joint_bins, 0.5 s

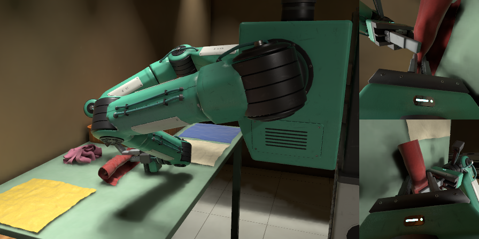R joints 87 15 -124 51 -47 102 -63, 611 -192 51, -71 -1 -71, -71 -1 71, 43. L joints 73 -10 -122 82 0 -95 32, 609 -151 50, 99 2 -17, -17 -1 -99, 10. Torso joints 638. Base. Camera -11 852 489, 37 -89 -26, -92 -38 -1

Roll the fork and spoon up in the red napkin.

129 128 128 129 127 127 129 79 128 128 128 128 128 128 128 19 128 128 128 128
